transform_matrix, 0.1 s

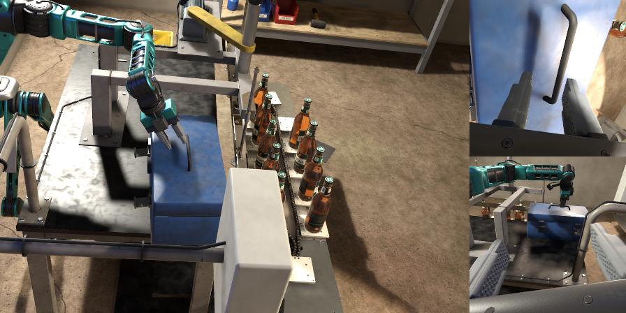R 350 -57 407, -8 99 -7, 96 9 26, 94. L 395 657 233, -2 49 -87, -7 87 49, 36. Camera 1567 627 1177, -76 13 -64, 6 99 14
right matrix: -0.265 0.961 -0.077 0.350 0.047 0.093 0.995 -0.057 0.963 0.260 -0.070 0.407; gripper: 0.094
left matrix: -0.998 -0.067 -0.018 0.395 -0.067 0.866 0.495 0.657 -0.017 0.495 -0.869 0.233; gripper: 0.036

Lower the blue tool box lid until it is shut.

right matrix: -0.266 0.961 -0.078 0.350 0.046 0.094 0.995 -0.058 0.963 0.261 -0.069 0.407
left matrix: -0.996 -0.078 -0.034 0.392 -0.085 0.897 0.435 0.684 -0.003 0.436 -0.900 0.212; gripper: 0.032
